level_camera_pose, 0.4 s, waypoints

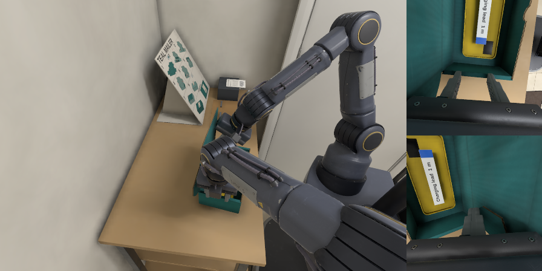R 56 561 531, -45 88 13, -85 -47 24, 0. L 45 597 348, 3 99 11, 97 0 -26, 48. Base. Camera 680, 0 70 72, 100 0 0
R514640383455588513415453524000 L511649337503599511597500474048 B500500500

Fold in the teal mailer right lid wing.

R517639379462592511411461524000 L511652337503599510597500475049
